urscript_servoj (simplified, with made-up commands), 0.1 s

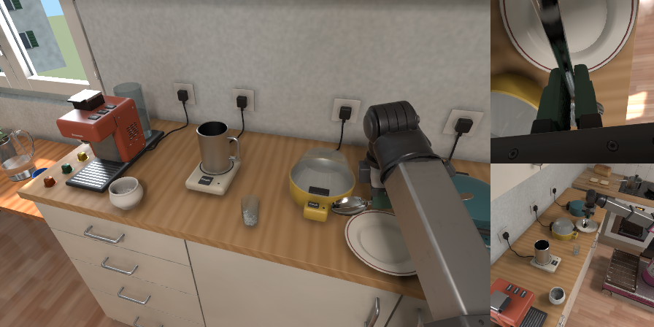R joints -20 109 181 188 -9 -112 -76, 746 270 1039, 1 -16 -99, -100 -6 0, 9. Camera 232 394 1479, 76 26 -60, 31 -95 -3
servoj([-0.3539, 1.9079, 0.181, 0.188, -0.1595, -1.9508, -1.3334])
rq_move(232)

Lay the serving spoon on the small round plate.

servoj([-0.2859, 1.8939, 0.165, 0.171, -0.0323, -1.9104, -1.1597])
rq_move(255)
